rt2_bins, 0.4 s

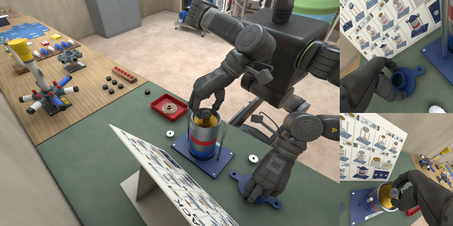R 527 131 199, 1 0 -100, 89 -45 0, 23, tips 10 26 124, 24 64 125, 6 63 124, -10 43 56, -22 42 51. L 490 336 29, 0 0 -100, -97 -23 0, 66, tips 15 -6 125, 24 -87 125, 7 -87 125, -10 -40 66, -22 -39 59. Camera 818 417 583, -36 -63 -69, -84 54 -5

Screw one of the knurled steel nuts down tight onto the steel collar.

0 128 128 128 128 128 128 146 129 119 128 128 136 128 128 137 129 128 128 131 128 127 130 128 128 128 128 128 128 80 128 128 128 128 128 128 128 128 128 128 128 128 128 128 128
